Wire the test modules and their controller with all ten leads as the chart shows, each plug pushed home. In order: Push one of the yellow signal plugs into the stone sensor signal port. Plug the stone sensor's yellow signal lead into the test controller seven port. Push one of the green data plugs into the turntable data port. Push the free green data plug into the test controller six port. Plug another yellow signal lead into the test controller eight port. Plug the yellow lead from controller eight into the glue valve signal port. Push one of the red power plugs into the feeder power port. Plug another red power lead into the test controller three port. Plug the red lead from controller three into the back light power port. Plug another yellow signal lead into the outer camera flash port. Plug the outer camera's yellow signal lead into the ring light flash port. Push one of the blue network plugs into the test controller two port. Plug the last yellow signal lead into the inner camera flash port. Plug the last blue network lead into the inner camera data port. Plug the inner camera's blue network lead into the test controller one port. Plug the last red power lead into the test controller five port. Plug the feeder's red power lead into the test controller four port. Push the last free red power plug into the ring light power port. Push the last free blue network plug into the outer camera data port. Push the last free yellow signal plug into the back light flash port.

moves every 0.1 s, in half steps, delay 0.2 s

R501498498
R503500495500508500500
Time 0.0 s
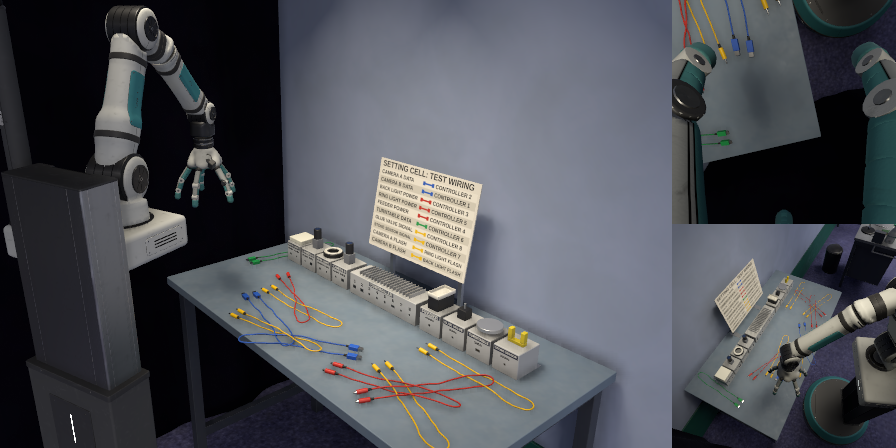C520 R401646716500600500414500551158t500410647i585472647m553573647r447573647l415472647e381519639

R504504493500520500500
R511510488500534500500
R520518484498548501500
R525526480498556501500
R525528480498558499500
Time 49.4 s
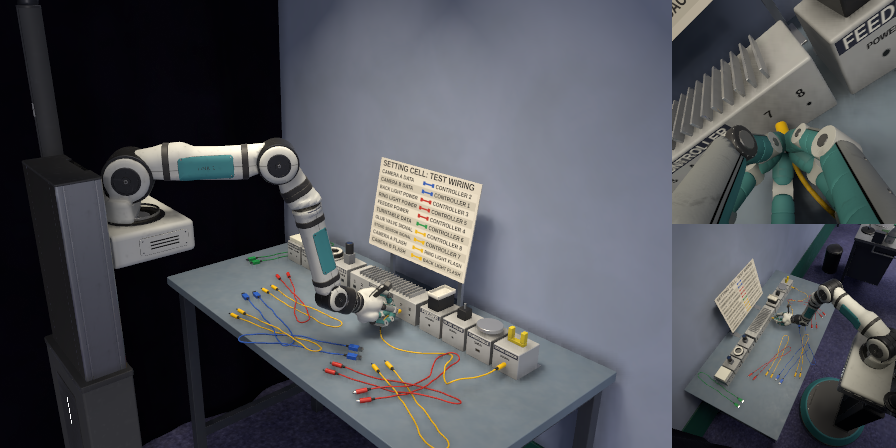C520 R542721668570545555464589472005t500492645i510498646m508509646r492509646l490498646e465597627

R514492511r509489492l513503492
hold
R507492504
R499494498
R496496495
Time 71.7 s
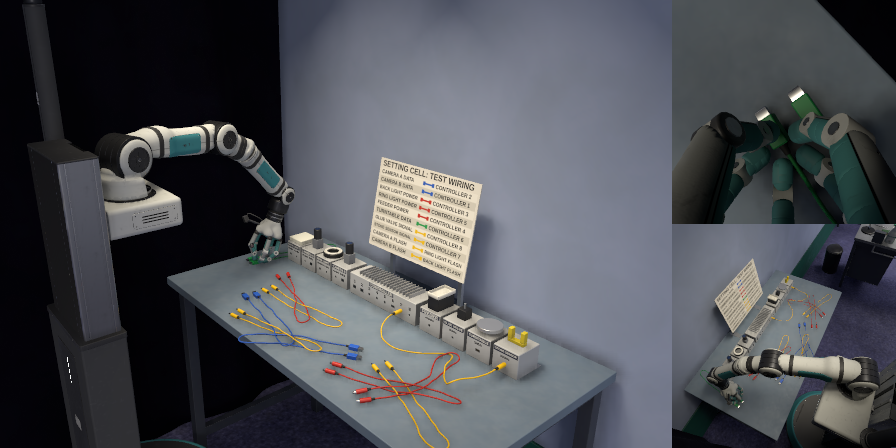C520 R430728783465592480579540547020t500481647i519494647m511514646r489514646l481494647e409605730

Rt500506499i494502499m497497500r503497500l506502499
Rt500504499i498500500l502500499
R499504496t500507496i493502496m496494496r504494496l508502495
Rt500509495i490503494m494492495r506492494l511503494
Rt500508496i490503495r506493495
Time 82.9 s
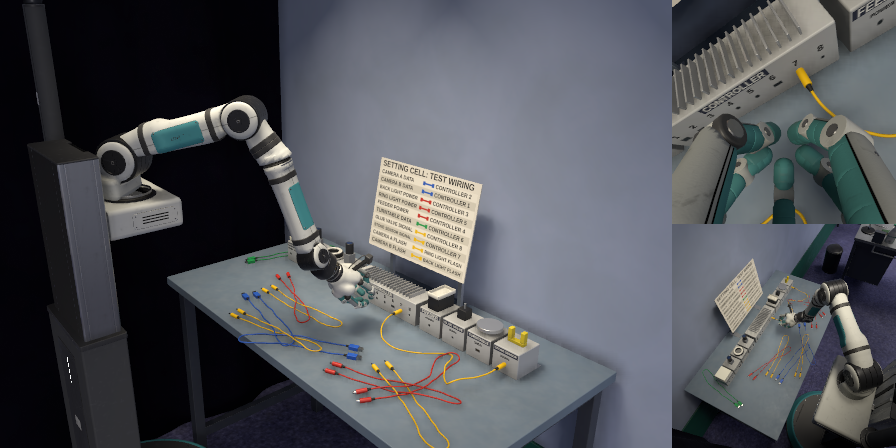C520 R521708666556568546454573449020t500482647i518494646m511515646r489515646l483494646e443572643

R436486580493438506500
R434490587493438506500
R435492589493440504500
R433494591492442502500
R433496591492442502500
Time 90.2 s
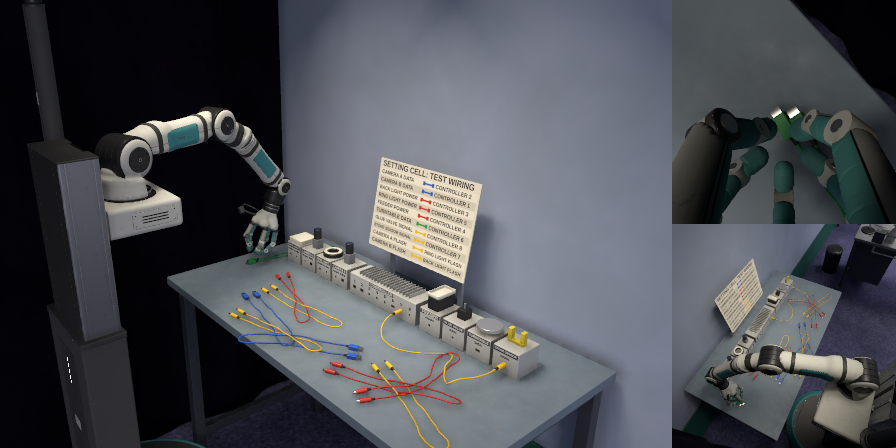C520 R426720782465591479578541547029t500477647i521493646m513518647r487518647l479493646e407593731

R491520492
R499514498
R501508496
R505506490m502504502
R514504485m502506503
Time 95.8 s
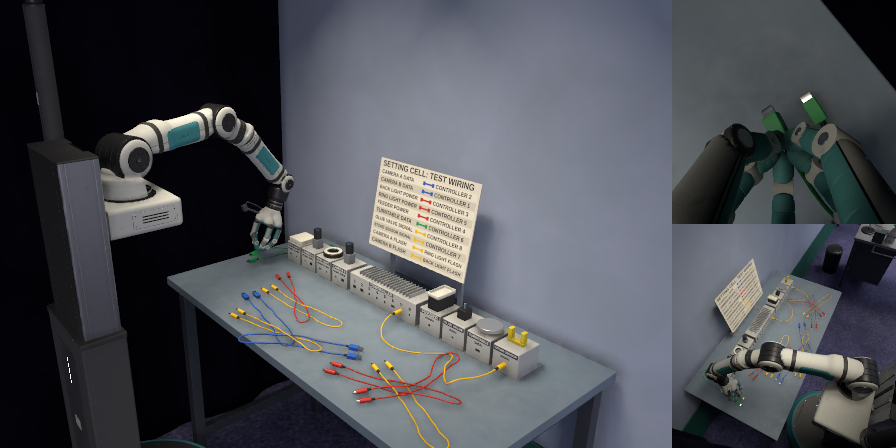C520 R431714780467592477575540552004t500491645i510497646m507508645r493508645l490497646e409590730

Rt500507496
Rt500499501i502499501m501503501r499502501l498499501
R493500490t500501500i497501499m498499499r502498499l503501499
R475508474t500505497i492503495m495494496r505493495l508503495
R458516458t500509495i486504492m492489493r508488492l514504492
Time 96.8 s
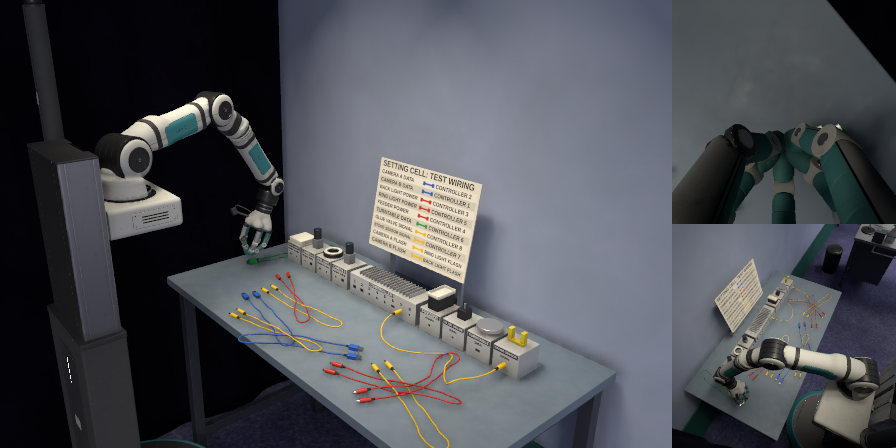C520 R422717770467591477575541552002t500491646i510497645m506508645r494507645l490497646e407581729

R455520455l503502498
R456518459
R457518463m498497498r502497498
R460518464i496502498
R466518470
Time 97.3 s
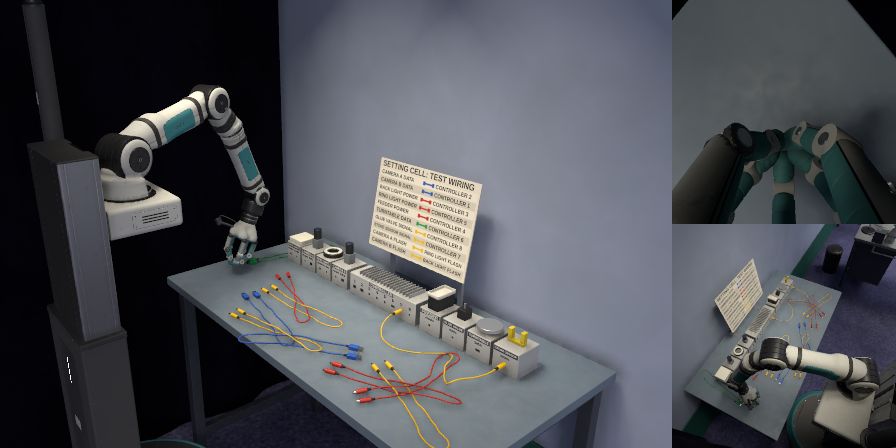C520 R409722759466591477575541552005t500490646i511497646m507509646r494508646l489496646e404577729

R482516482
R494514493t500502499i497502498m499497498l503502498
Rt500498500i500500499m501500499r500500499l500500499
Rt500494500i505499500m504504500r497504500l495499500
Rt500492500i507498500m505506501r495506500l493498500
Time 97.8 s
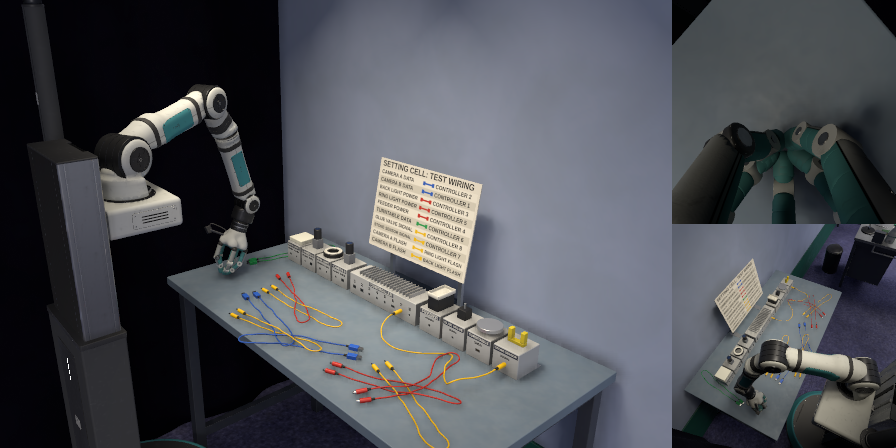C520 R403727753466591477575541552005t500490646i511497646m507509646r494508646l489496646e402577731

Rt500494501
Rm502503501
R501492498r499502501
R501474498
R506460500499500502500i499500500m499500500l501500500
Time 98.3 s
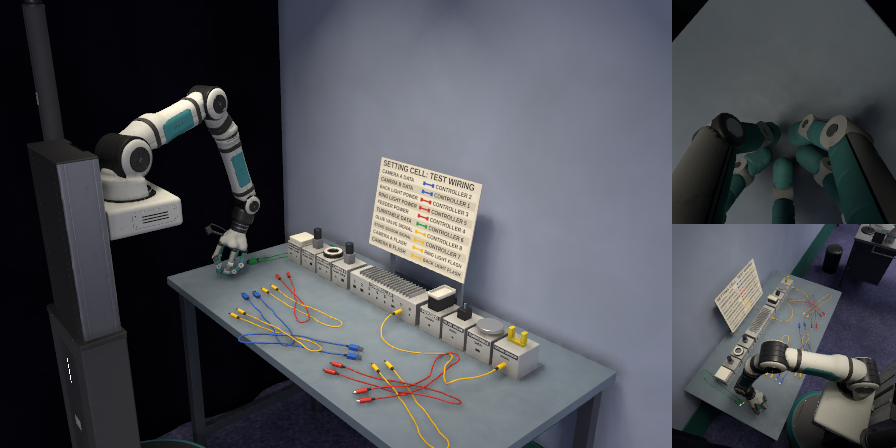C520 R403728754466591477575541552020t500481647i518495646m512515646r489514646l482494646e402578731

R519462507492500509500
R533472511488500516500
R540476515487500519500
R540474515487500519500
R538474514489500518500
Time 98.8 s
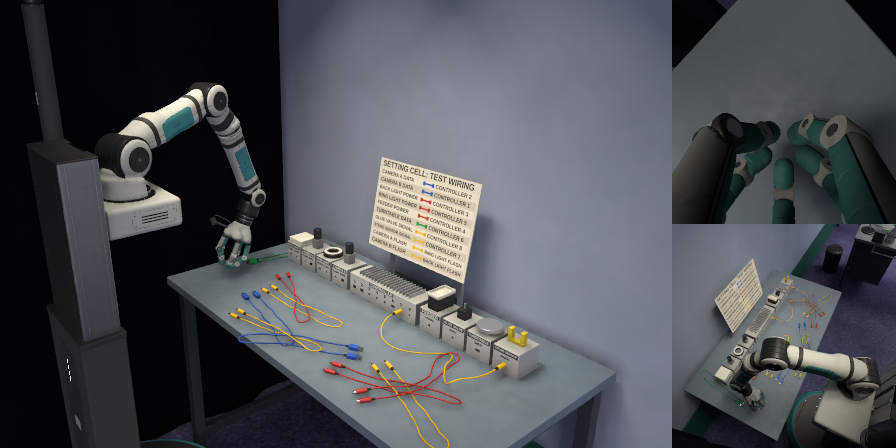C520 R406720755461588473572547550021t500481647i517495646m511515646r489515647l482494646e404576729

R531478512490500516500
R516488506
hold
hold
hold
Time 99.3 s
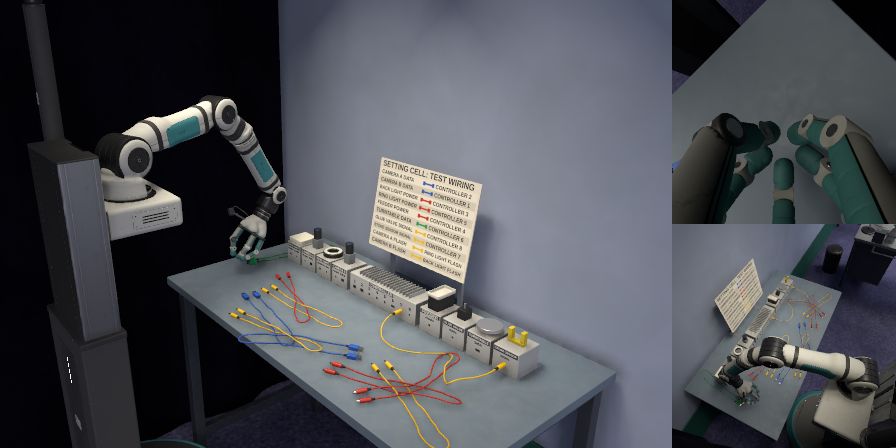C520 R415715759449579465565561545021t500481647i517495646m511515646r489515647l483494646e410585728

R507486508501500498500
R516476520505502494500
R531476541508504491500
R543484558509504489500
R549492567509504487500
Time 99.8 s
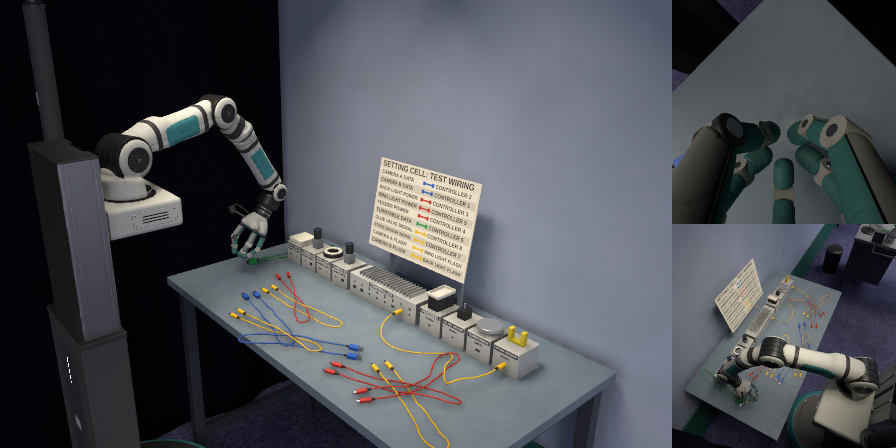C520 R416712761451580466566560545021t500481647i517495646m511515646r489515647l483494646e410584728

R550498569509504487500
R550502569509504487500
R546506563509504487500
R536506550509504487500
R525504534507504489500
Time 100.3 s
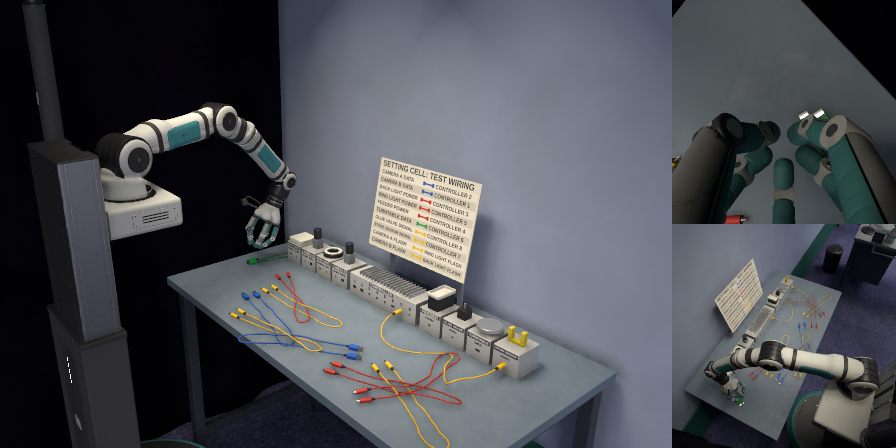C520 R429711779459587474574548547021t500481647i517495646m511515646r489515647l483494646e410592729

R513500517
hold
hold
hold
R483510484502502499500t500499500i502499500m501502500r500501500l498499500
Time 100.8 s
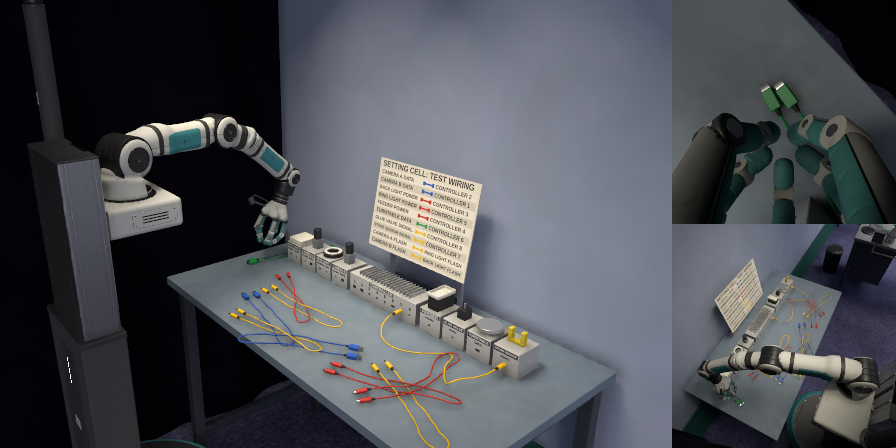C520 R435712788465591479578541547021t500481647i517495646m511515646r489515647l483494646e410599730

R464524471502506499500
R457530467500506500500m501501500
R459530466500506500500
R459530468500506500500
R462528470500506500500
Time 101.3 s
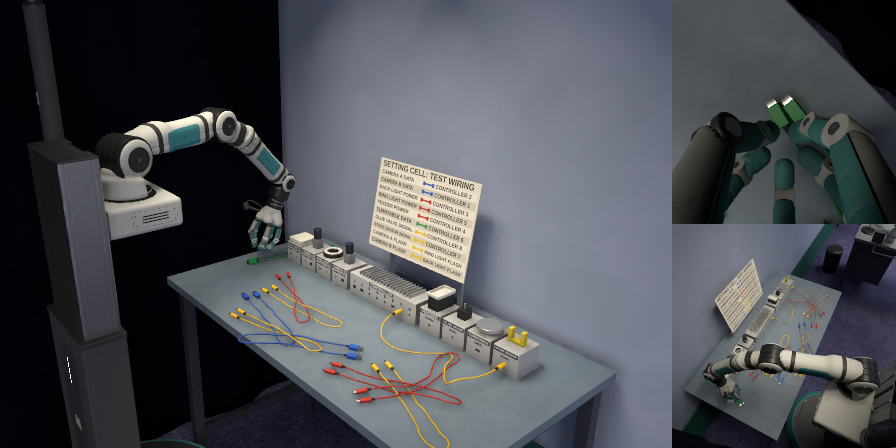C520 R430717783464591480580541544023t500480647i519494646m512516646r489516647l481494646e409594730

R477526480500504500500
R493522490
R499514496
R501506498
R503504491m501502501
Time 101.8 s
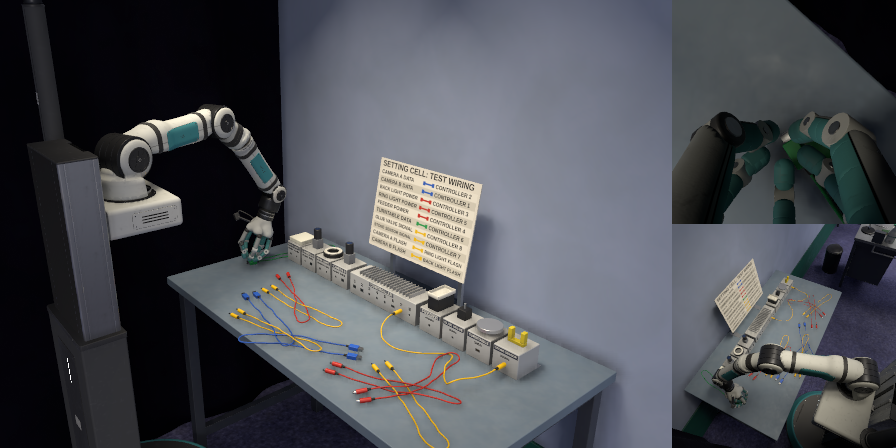C520 R422725778463591482581541541023t500480647i519494646m512516646r489516647l481494646e408593731

R505502482m501504502
R503502474
R497502470m500506503
R489500464m500507504
R479500458m501508504
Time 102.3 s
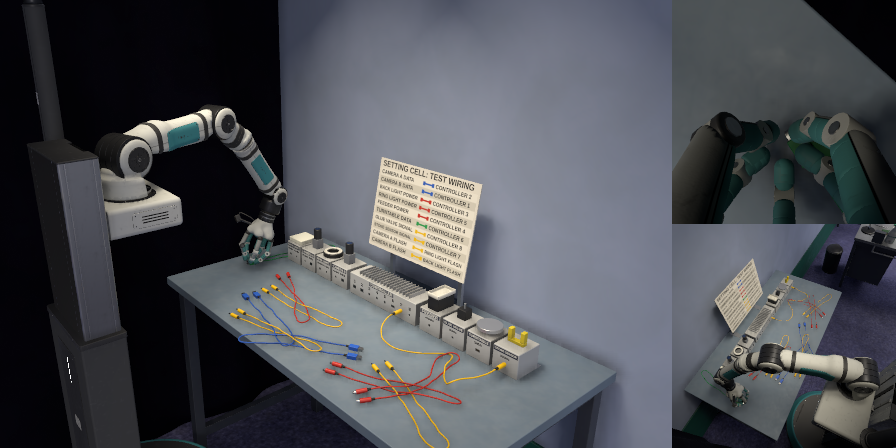C520 R423726776463591482582541541021t500480647i519494646m512512645r489516647l481494646e409592730

R468502455
R458500458m502503501
R454496459m500498499
R452496460
R451498462m500497499
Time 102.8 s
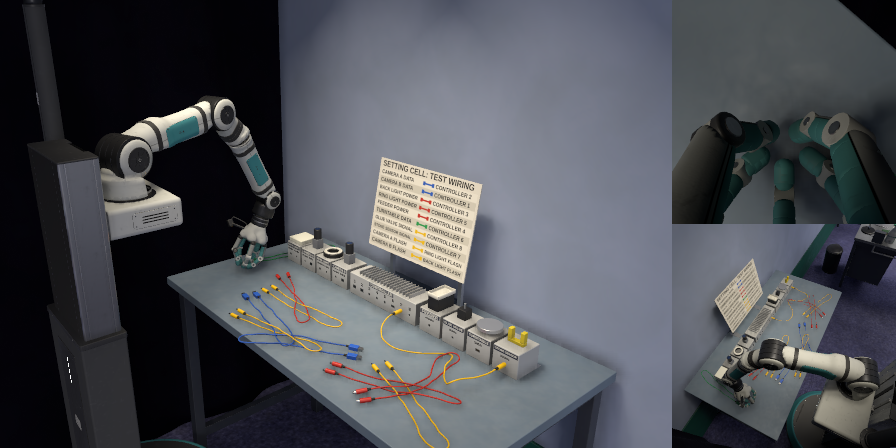C520 R417726766463591482582541541025t500480647i519494646m512520648r489516647l481494646e408584729

R454498466
R472494477
R489490491
R499482498
R504474499t500501500i499500501m499499500r500499500l501500501
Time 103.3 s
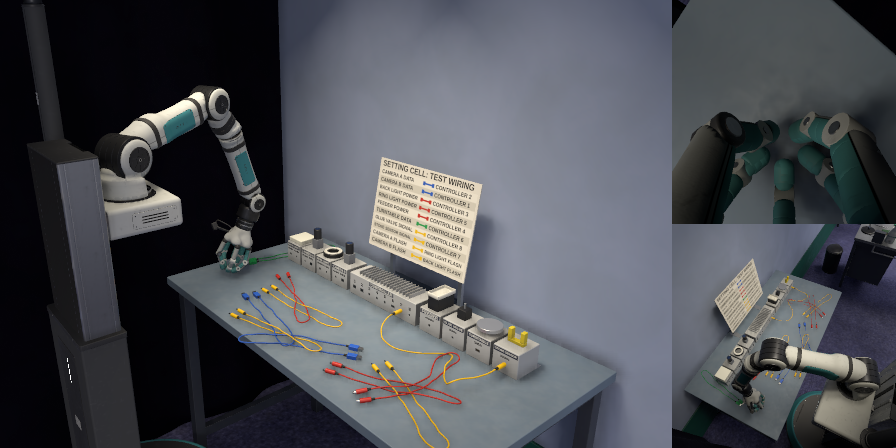C520 R405726758464591482582541541024t500480647i519494646m512516647r489516647l481494646e404577729

R525472507496500507500t500503499i498501499m498497498r502497499l502501499
R549474519492500515500t500506497i493502497m495493496r505493496l507502497
R563476523489500520500t500501500i499500500m499500500r500499500l501501500
R563476523489500520500t500498501i501500501r499502501
R561476523489500520500m502503502
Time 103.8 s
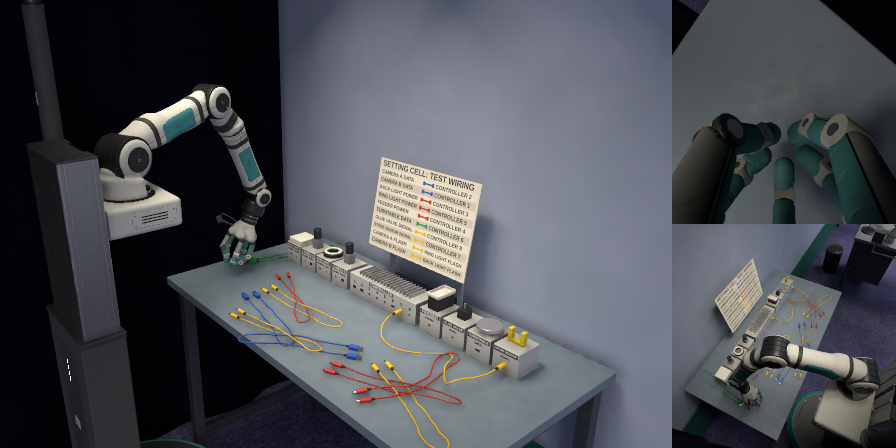C520 R410720760459589479579546540017t500483646i517495646m510513645r491513646l483494645e407578728

R556478521491500519500r499502501
R536486510495500512500
hold
R499498498
hold
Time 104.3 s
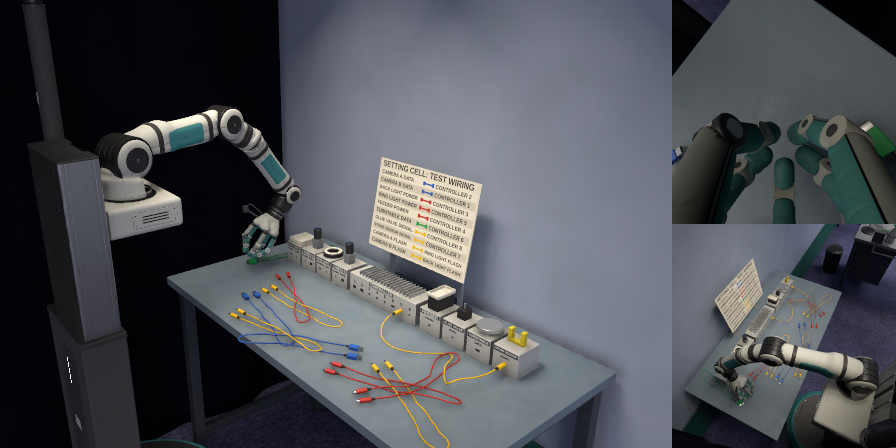C520 R425715765445579472570562536020t500481647i517495646m510515647r490515647l483495646e415593726

R499496498
R499478502502504491500
R498456509503508482500
R499432523503512470500
R496418535503516461500
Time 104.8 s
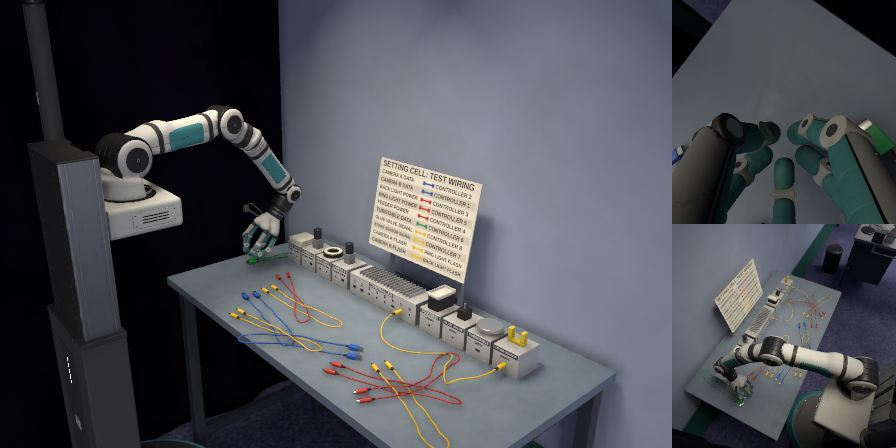C520 R425713766446580473572560535020t500481647i517495646m511515647r490515647l483495646e414590726

R494410543503518455500
R495412545502516451500
R496414549500514450500
R495422547498514452500
R496442537497512461500
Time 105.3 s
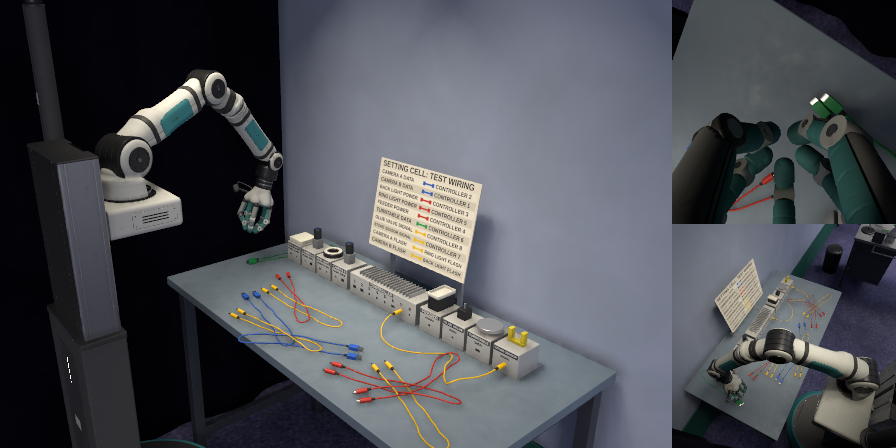C520 R425693776475595481592529525021t500481647i517495646m511515647r490515647l483495646e402563725

R498466520496508474500
R500484506498504486500
R500494500
hold
R499498496
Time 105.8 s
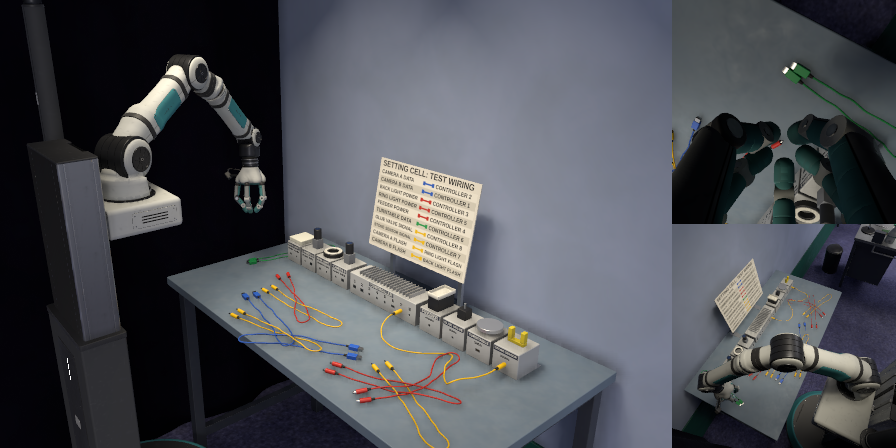C520 R425681784503598480599500516021t500481647i518495646m511515647r490515647l483495646e391554725

hold
hold
R501502498502494508500
R506510500505486517500
R519538509506480525500
R528568517507476531500
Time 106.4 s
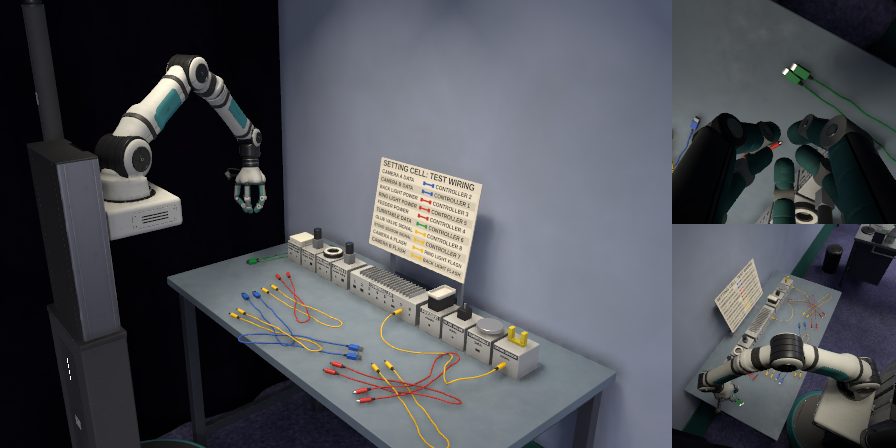C520 R425681785500598480598504519021t500481647i518495646m511515647r490515647l483495646e391555725

R531588520505476532500
R529588519503476530500
R524584516502478527500
R519578513503480524500
R512566507502482520500
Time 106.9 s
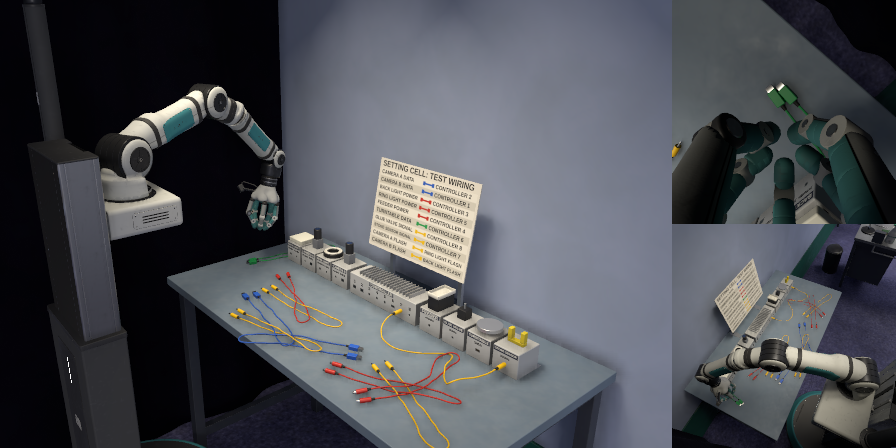C520 R432701790477595481587529539021t500481647i518495646m511515647r490515647l483495646e403576730

R504552501501486516500
R499532498501492510500
hold
R499500498
hold
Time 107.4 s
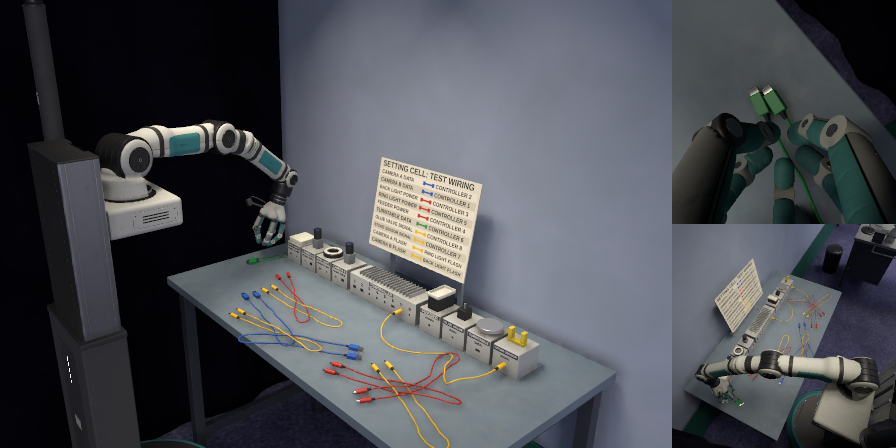C520 R433715791465591478576541550021t500481647i518495646m511515647r490515647l483495646e408604731

hold
R493510492t500498500i502499500m501501500r499502500l498499500
R480532483
R470548478t500499500m501501500r499501500
R470550478
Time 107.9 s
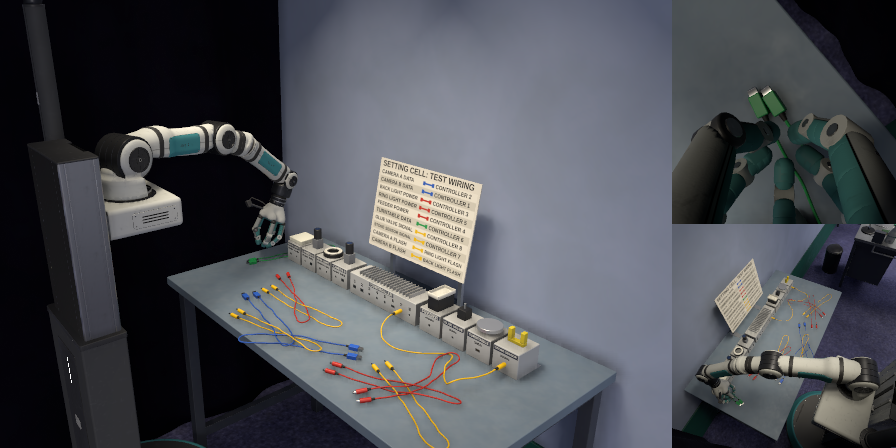C520 R433717791466591478577541550022t500480647i518494646m511515647r489516647l482494646e408605731

R478542482
R486530489
R494518495
R497510497
R496508495500502500500
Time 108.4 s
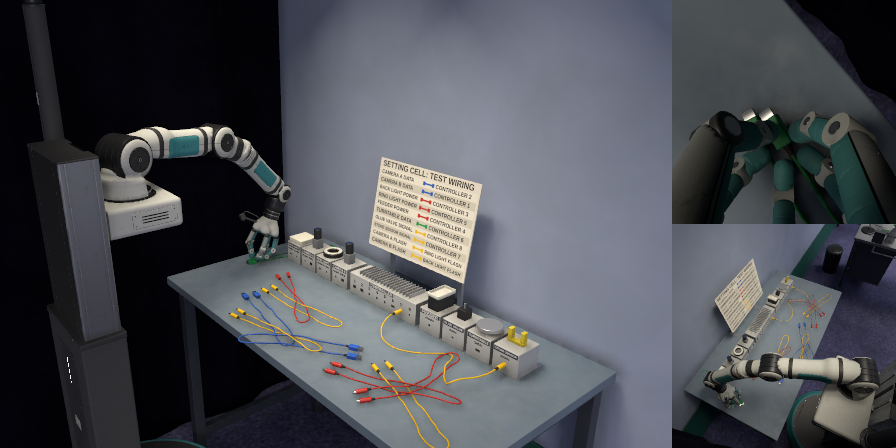C520 R427728787466591478577541550024t500480647i519494646m512516647r488516647l482493646e406607732

R494508495l497501502
R494508495500500500500t500504500i497501500m498498501r502498501l500502502
Rt500505500i493502500m497497501r502497501l503503502
Rt500505500i493502500m497497500r503497500l507504501
R494510495t500505500m496496500r503496500l502503501
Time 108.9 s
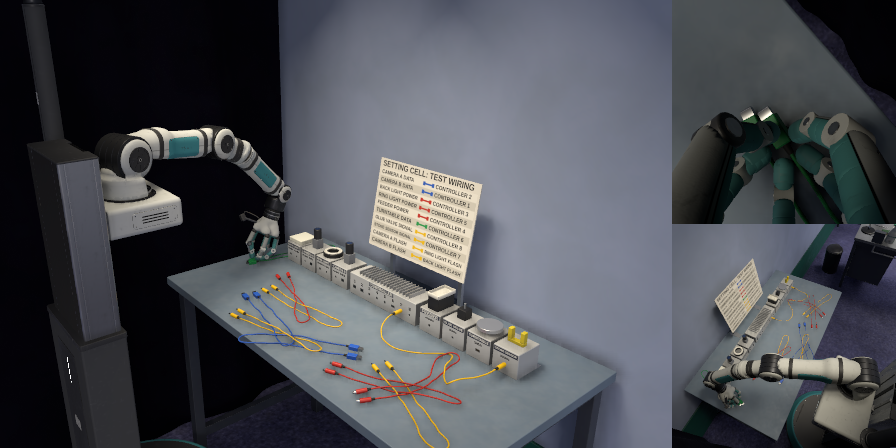C520 R427728787466591478577541549019t500482647i518494647m511514647r490514647l483493645e406609732

Rt500505500m497496500r503496500l501502502
Rt500504498i495502497m497496498r503496498l501502499
Rt500508496i490504495m494492495r506492495l507503497
Ri489504495l507503496
hold
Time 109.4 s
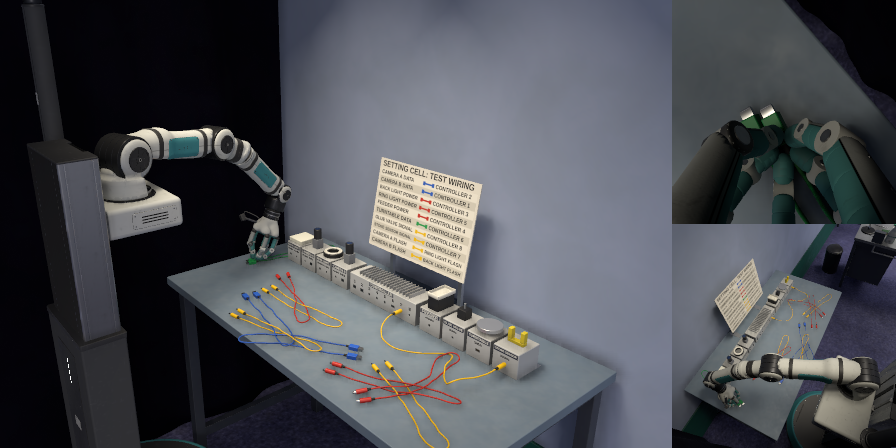C520 R427728787466591478577541549011t500486647i513496647m508510647r492511647l489496646e406609732

hold
R496510495
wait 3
R496508495
R496504495
R496496495
R496486495
R498470494m496495496r506494496
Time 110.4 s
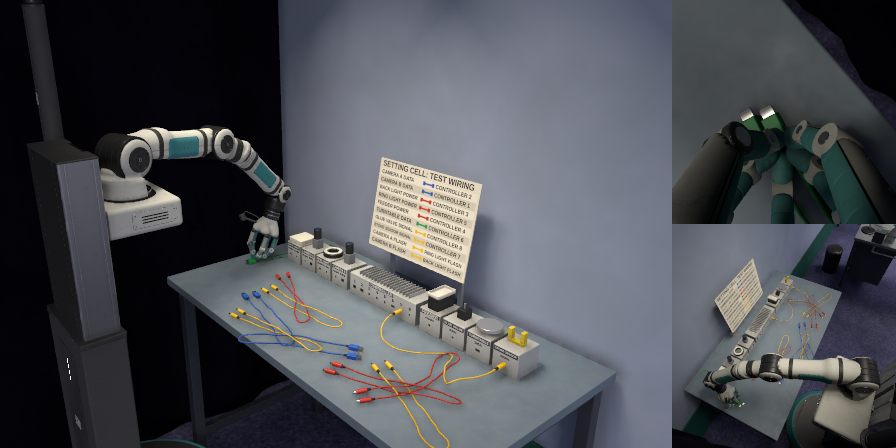C520 R427728787466591478577541549006t500489646i512496647m506508646r492509646l489496646e406609732

R499452496t500505497i490503494m495493495r507493495l508503496
R501440498t500506496i490503494m494492494r507492494l508503495
R499432498t500507496i489504493m493491493r508491493l509503494
R499446496t500508496i488504493m493490493l510504494
R499474496t500508496i487504492m492490492r509490492l511504494
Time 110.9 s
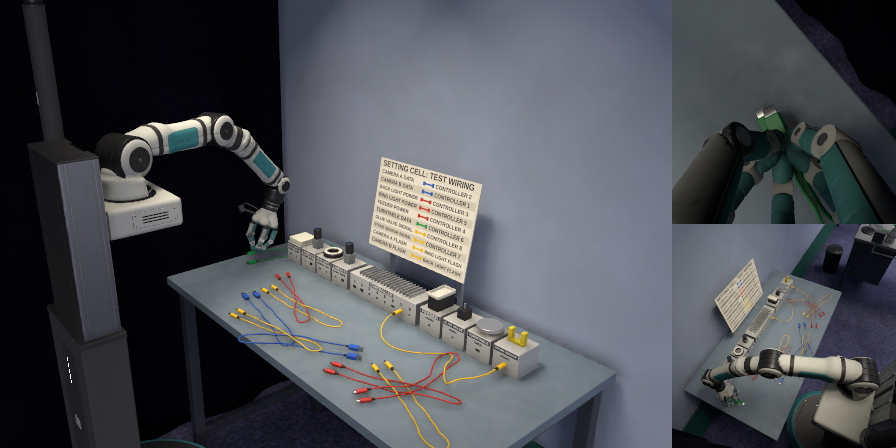C520 R427718787466591478577540549005t500490645i510497646m506508646r492508646l490497645e406598732

hold
Ri487504492
Rl511504493
hold
R491496490
R480496481
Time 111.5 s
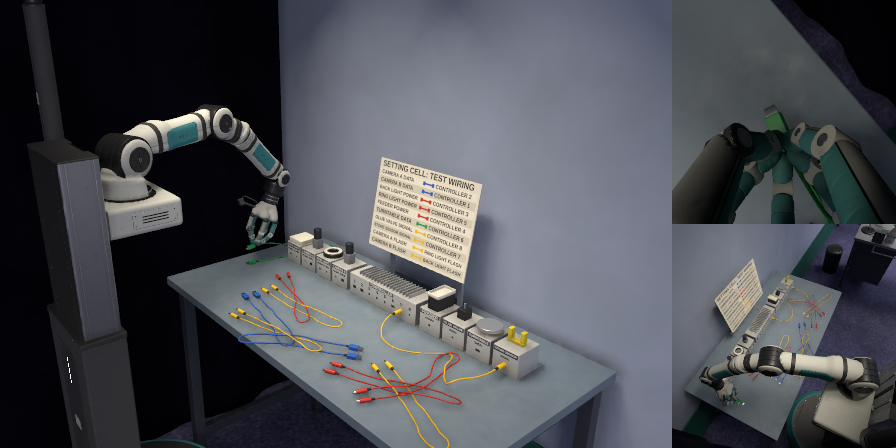C520 R427713787466591478577541549005t500490646i510497646m506508646r492508646l491497645e406592732

R466496469
R458498458
R455496453
R453496454
R453496454
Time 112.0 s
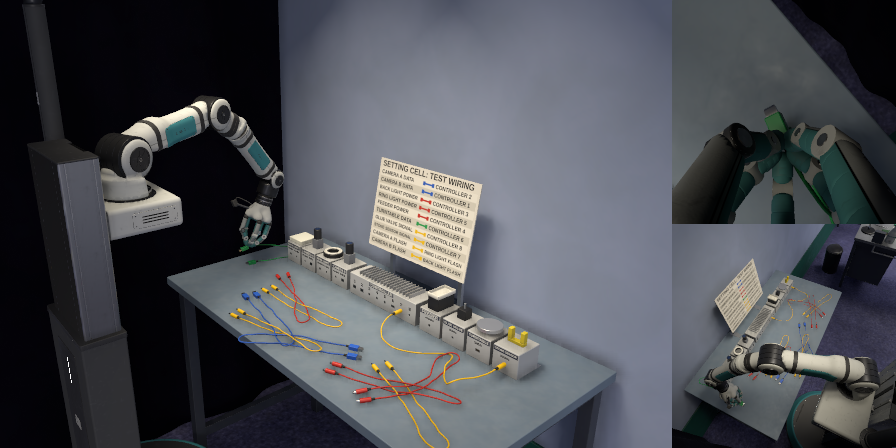C520 R420713781466591478577541549005t500490646i510497646m506508646r492508646l491497645e404584731

R453496454
R453496454
R453496454
R455496453
R455496453
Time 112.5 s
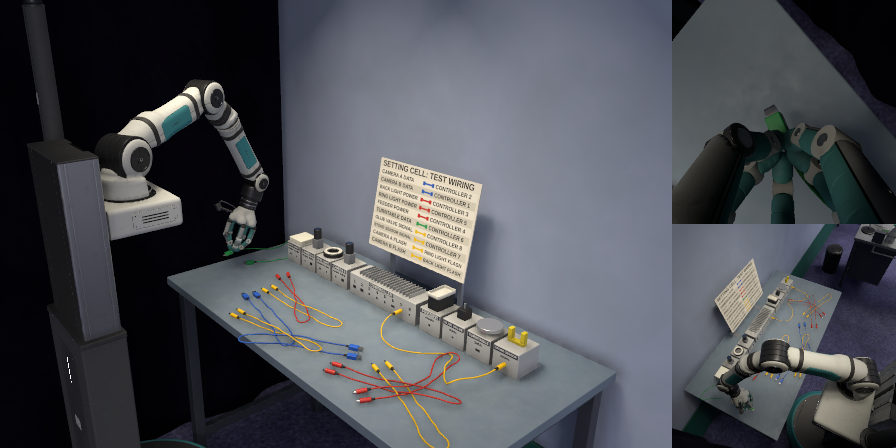C520 R408712770466591478577540549005t500490646i510497646m506508646r492508646l491497645e400572730

R453498454
R453496454
R453496454
R453496454
R453498454
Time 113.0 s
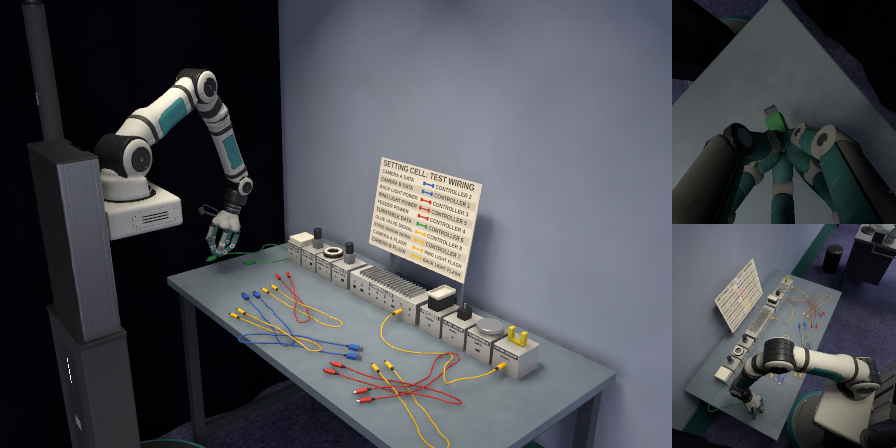C520 R395712758466591478577540549005t500490646i510497646m506508646r492508646l491497645e395564729

R455496455
R469496467
hold
hold
hold
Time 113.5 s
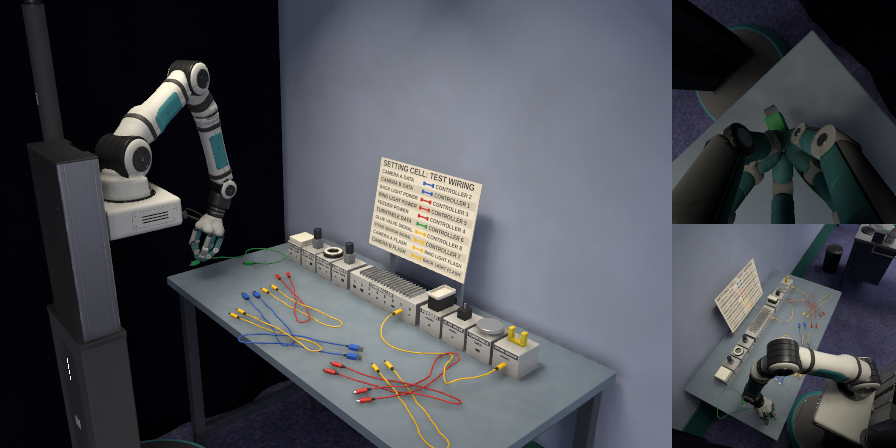C520 R384711747466592478577540549005t500490646i510497646m506508646r492508646l491497645e391559728

hold
R499496498
R507480502500506500500
R520458504501512502500
R543436504499524504500
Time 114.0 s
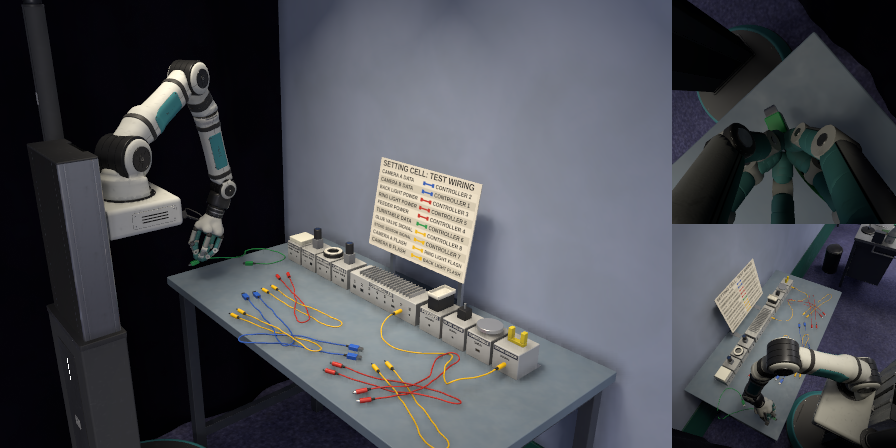C520 R384711747466591478577541549005t500490646i510497646m506508646r492508646l491497645e391559728

R560426499499534504500
R574428488500540506500
R580436476500544508500
R588446465500548508500
R590456458500550506500
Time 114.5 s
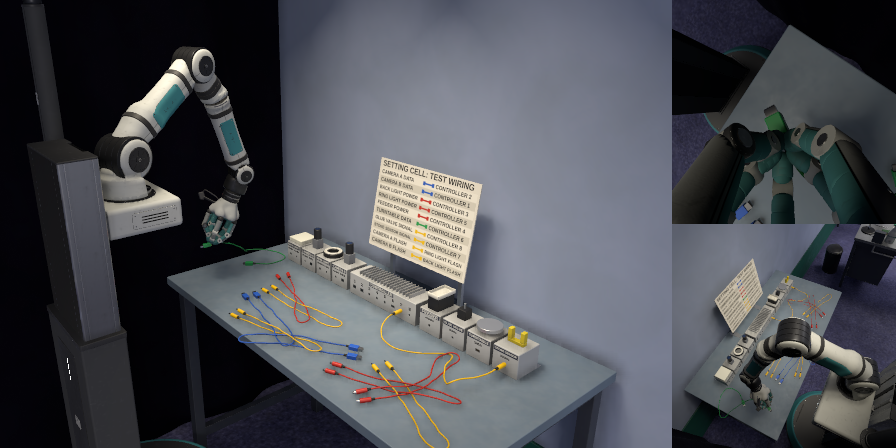C520 R398694747457590489586544526005t500490646i510497646m506508646r492508646l491497645e398548717

R591466454502550506500
R589472450502550506500
R590478446502550508500
R590482446504550507500
R592488443506550505500
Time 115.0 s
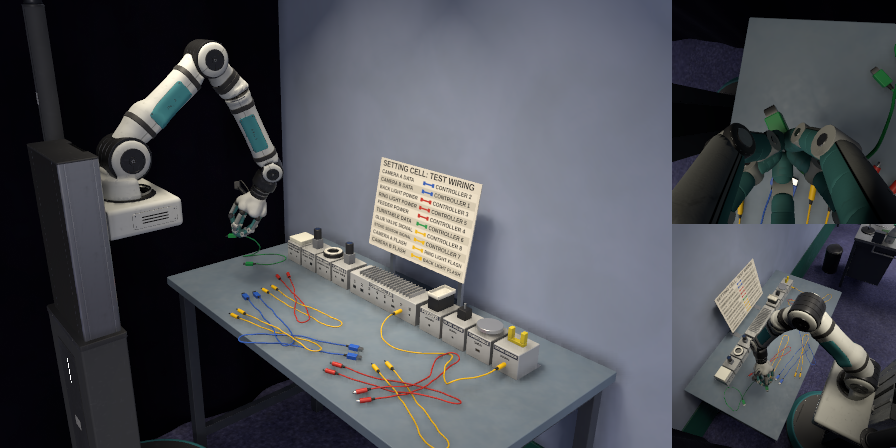C520 R422684737451587512585550486005t500490646i510497646m506508646r493508646l491497645e410542699

R589492442506550505500
R589498440506550505500
R589500440505548503500
R586504439505548503500
R586506439505550503500
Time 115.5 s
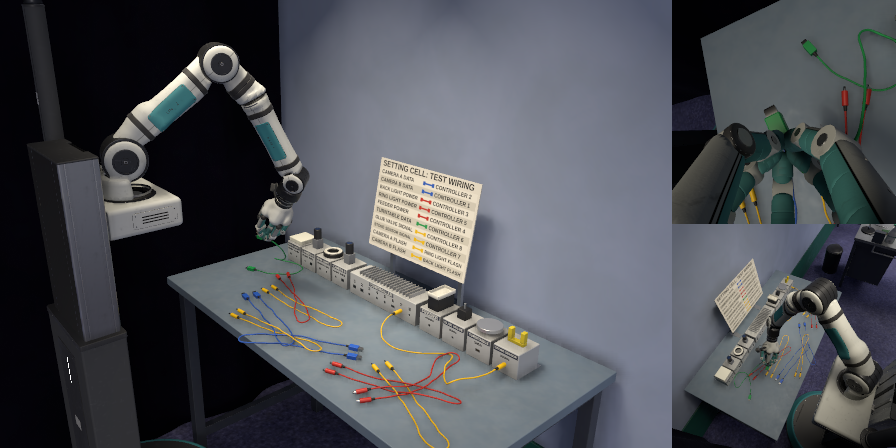C520 R446682722459583538568556452005t500490646i510497646m506508646r493508646l491497645e422543681

R586508439507550502500
R584512439506550500500
R583514442506550500500
R583516442506550500500
R583520442508550498500
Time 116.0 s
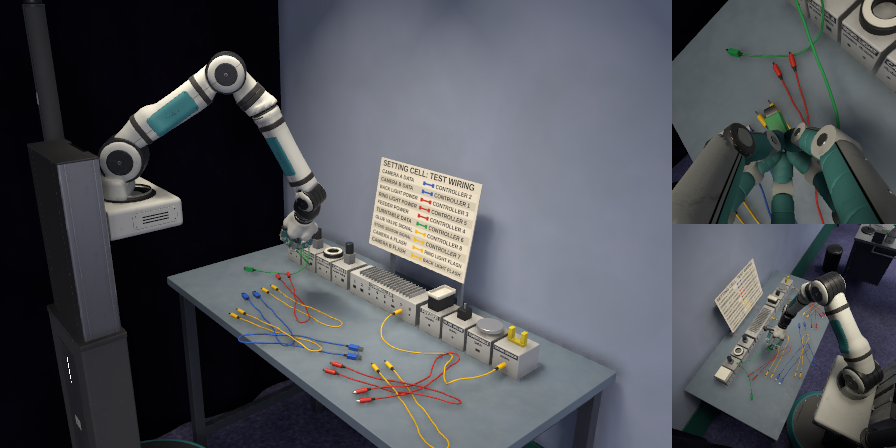C520 R470685707479579557539561431005t500490646i510497646m506508646r492508646l491497645e430548666

R580522440508550498500
R579526443506548498500
R579528445505550496500
R578532445505550494500
R578536447505550494500
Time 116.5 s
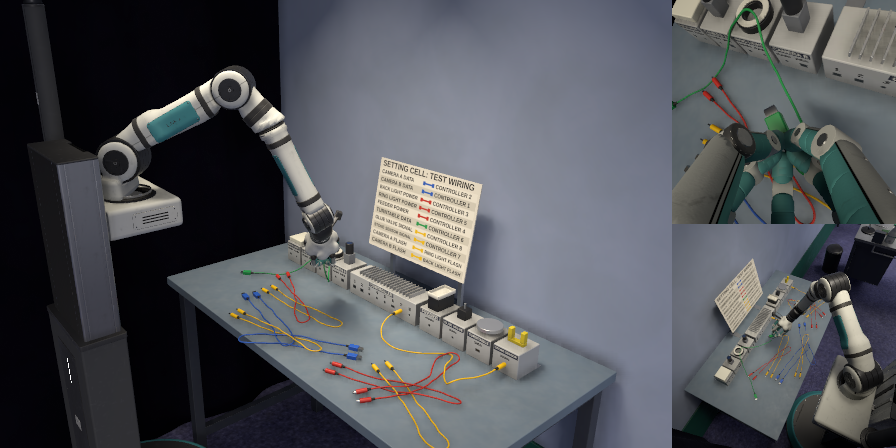C520 R494691691507575566505565425005t500490646i510497646m506508646r492508646l491497645e436556654

R577540450507550494500
R575546452507550494500
R573554457505550494500
R568560463502550493500
R562570471502548493500
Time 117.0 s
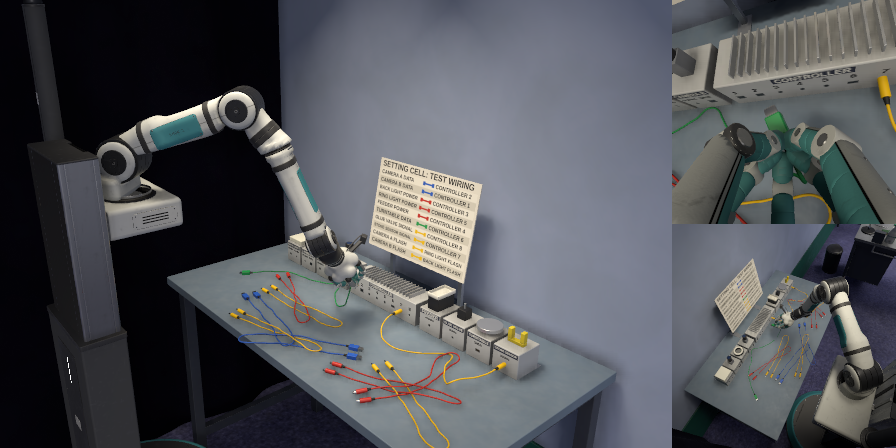C520 R516702677539570559474570433005t500490646i510497646m506508646r492508646l491497645e441567647

R555576481502546493500
R536566493500534494500
R518548503499522496500
R506524505499512496500
Rt500499501i500500501m501501501r500502501l498499502
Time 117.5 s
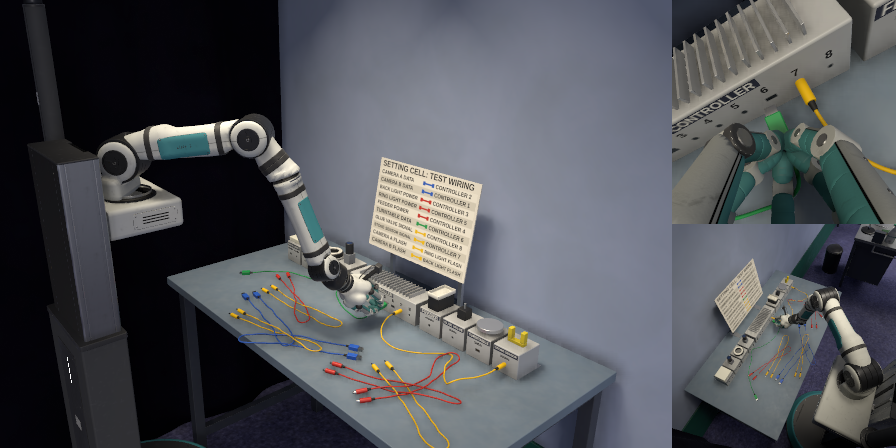C520 R531720671561567542455573448004t500490646i509497646m506508646r493508646l491497645e447585648

R499498502t500501500i498500499m499499499r502499499l500500501
Rt500505498i492502496m496494496r505494496l506502497
Rt500510495i486504492m492488492r509489492l512504493
Rt500510494i486505491m491488491r510488491l513504492
R493492496t500500501i500500501m500500501r501500500l500500501
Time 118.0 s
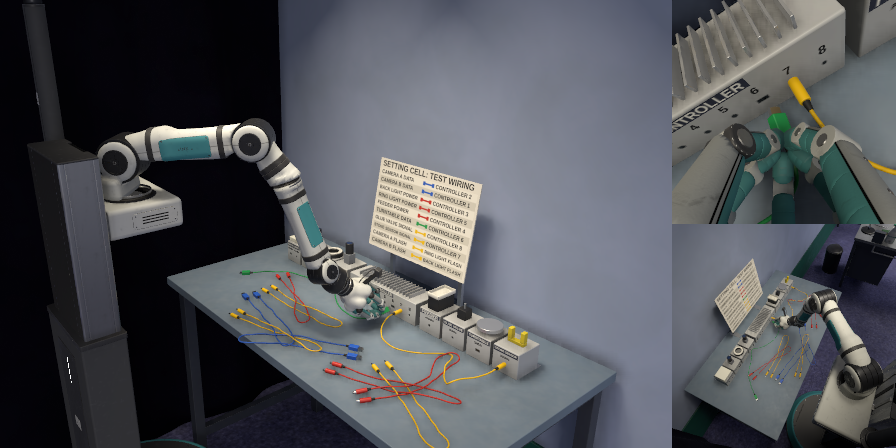C520 R532722671563567539454573450006t500490646i510497646m506509646r493509646l490497646e447589650

R476480482t500500501i501500501m500500501r501500501
R465472473
R473480481t500501499i499500499r502498499
Rm499498499r503498499
hold
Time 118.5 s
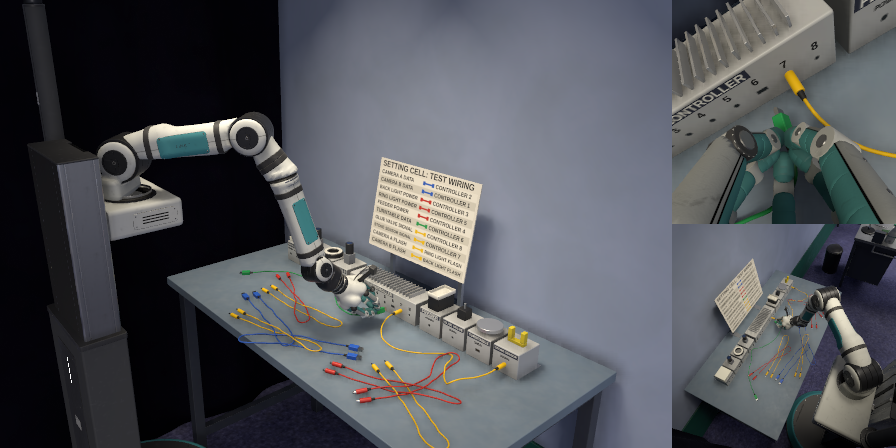C520 R527719667564567539454573450008t500488648i511497648m507510648r492510648l489496647e446584648

Rr503497498
R498496501
hold
R496496501r503497498
Rr503497497
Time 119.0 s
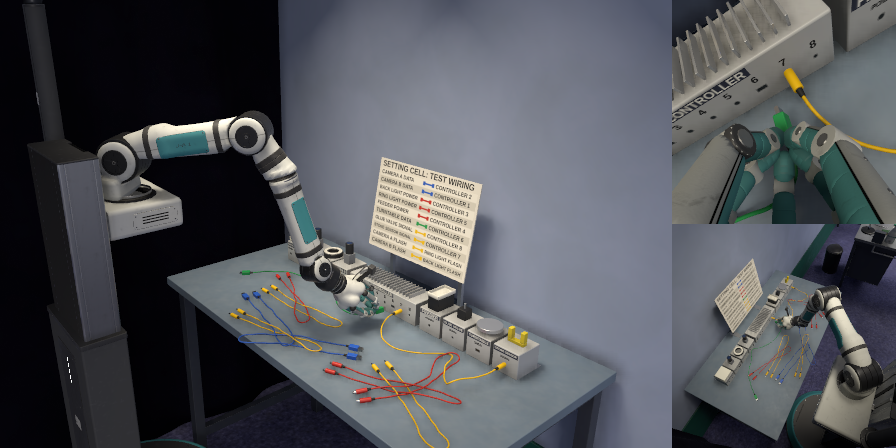C520 R527718667563567539454573450008t500488647i512496648m508510648r493509648l489496647e446583647

R497496503
hold
Rr502498498
Rm498498498r501499499
Rr501499500
